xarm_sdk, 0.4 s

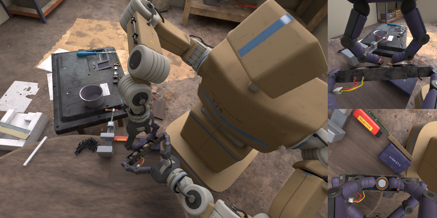R 485 -116 592, 0 21 -98, -100 -2 -1, 23, tips 0 -20 130, 0 19 130. L 492 -103 586, 1 -91 -40, -100 -1 0, 126, tips 0 88 137, 0 -85 138. Camera 624 52 1121, -45 -37 -82, -76 64 13
right.set_servo_cartesian([484.8, -116.0, 592.2, -179.7, 12.0, -88.5])
right.set_gripper_position(153)
right.move_thumb(0.0, -19.9, 129.8)
right.move_index(0.0, 19.4, 130.5)
left.set_servo_cartesian([491.7, -103.2, 586.0, 179.7, -66.1, -89.3])
left.set_gripper_position(850)
left.move_thumb(0.0, 88.2, 137.1)
left.move_index(0.0, -84.8, 137.8)

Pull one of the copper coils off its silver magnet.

right.set_servo_cartesian([485.2, -113.1, 591.9, -179.8, 12.0, -88.5])
right.set_gripper_position(150)
right.move_thumb(0.0, -19.8, 129.8)
right.move_index(0.0, 19.6, 130.4)
left.set_servo_cartesian([491.8, -103.2, 586.1, 179.7, -66.1, -89.3])
left.move_thumb(0.0, 53.4, 148.9)
left.move_index(0.0, -29.7, 147.9)
